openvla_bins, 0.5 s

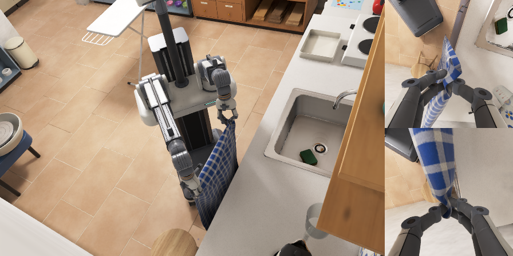R 8 282 1311, 19 65 74, 76 38 -53, 0, tips 0 -11 145, 12 5 148, -12 6 147. L 175 -31 1442, 21 73 66, 93 6 -36, 0, tips 0 3 144, 12 -10 145, -12 -8 146. Camera 2336, -17 -60 -78

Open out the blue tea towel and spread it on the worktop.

131 128 132 129 127 128 0 128 128 128 128 128 128 128 128 128 131 128 132 130 126 127 0 128 128 128 128 128 128 128 128 128
